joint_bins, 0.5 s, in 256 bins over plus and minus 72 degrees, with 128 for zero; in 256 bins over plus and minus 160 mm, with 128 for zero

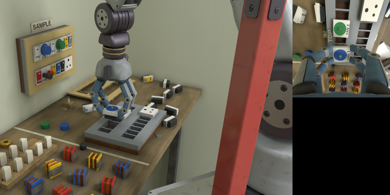R joints -17 29 120 0 32 151, 741 139 860, -1 0 -100, -70 -71 0, 38, tips 19 -26 146, 18 28 146, -18 28 146, -18 -27 146. Torso joints 381. Base. Camera -35 469 1265, 80 -45 -40, -47 -88 5

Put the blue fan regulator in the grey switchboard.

127 129 129 127 126 134 47 128 128 128 128 128 128 128 128 128 128 128 128 128 128 128 128
